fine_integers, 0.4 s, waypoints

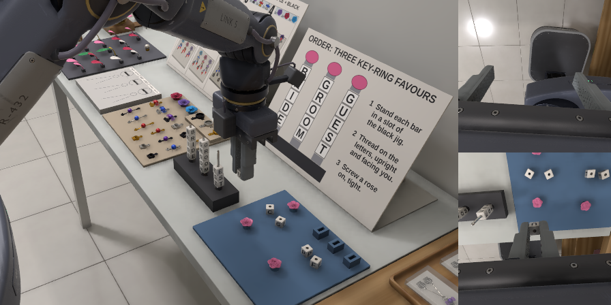R 537 -54 130, 0 0 -100, 12 -99 0, 13. L 262 217 230, 0 0 -100, 0 -100 0, 110. Base. Camera 230 -654 615, 35 75 -56, 91 -42 0
53735,-5369,13005,31309,1937,21,1342,26159,21677,23013,-31410,0,33,11000,0,0,0

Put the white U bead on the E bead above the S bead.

53378,3881,14802,31305,2326,38,739,26150,21710,23005,-31412,1,17,11000,-1,1,1
